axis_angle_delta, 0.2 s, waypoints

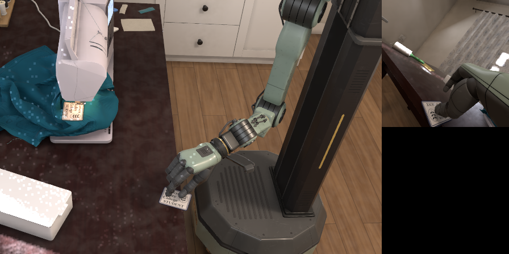R 474 419 44, 53 29 -80, 70 38 61, 25, tips 21 22 150, 20 81 150, 8 53 90, -13 49 80. Camera 656 1301 1166, -16 -71 -69, -99 11 12

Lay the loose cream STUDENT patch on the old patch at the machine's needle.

position: 0.0 0.0 0.5; rotation: -0.33 -0.83 -0.45 0.1; gripper: 2.3; thumb: -0.1 0.5 -0.1; index: 0.0 0.0 0.0; middle: 0.0 0.0 0.1; ring: 0.0 0.0 0.0
